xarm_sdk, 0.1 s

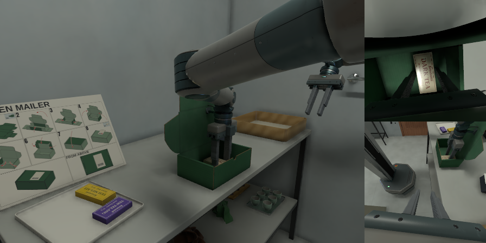R 488 -438 960, -3 58 -82, 100 -3 -6, 36. L 649 -72 776, 0 0 -100, 14 -99 0, 68. Base. Camera 55 605 1161, 75 -61 -24, -63 -78 1
right.set_servo_cartesian([488.4, -438.1, 960.3, -175.5, -35.1, 85.5])
right.set_gripper_position(239)
left.set_servo_cartesian([649.1, -71.8, 776.2, 179.9, 0.0, 8.2])
left.set_gripper_position(451)
base.move(0.0, 0.0, 0.0)

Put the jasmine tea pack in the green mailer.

right.set_servo_cartesian([488.1, -438.2, 960.6, -175.6, -35.1, 85.5])
left.set_servo_cartesian([645.3, -73.2, 809.7, 179.9, 0.0, 8.2])
base.move(0.0, -0.1, 0.0)
